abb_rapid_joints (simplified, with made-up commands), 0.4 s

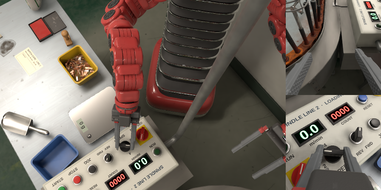R joints -5 7 29 28 53 -28 19, 686 -218 265, 66 5 -75, 6 -100 -1, 36. L joints 16 11 10 25 67 -31 149, 685 142 326, 57 -61 -56, -68 -73 10, 80. Torso joints 813. Camera 830 -138 1169, -33 -5 -94, -17 99 0
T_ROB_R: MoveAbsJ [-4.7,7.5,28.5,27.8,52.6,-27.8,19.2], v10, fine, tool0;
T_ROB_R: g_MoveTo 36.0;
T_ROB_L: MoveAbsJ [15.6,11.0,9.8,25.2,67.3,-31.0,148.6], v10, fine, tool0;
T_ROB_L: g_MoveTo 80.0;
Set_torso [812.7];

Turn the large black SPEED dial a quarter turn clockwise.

T_ROB_R: MoveAbsJ [-11.3,7.4,27.6,28.6,37.9,-31.0,42.8], v80, fine, tool0;
T_ROB_R: g_MoveTo 0.0;
T_ROB_L: MoveAbsJ [15.6,11.0,9.8,25.3,67.2,-31.0,148.7], v10, fine, tool0;
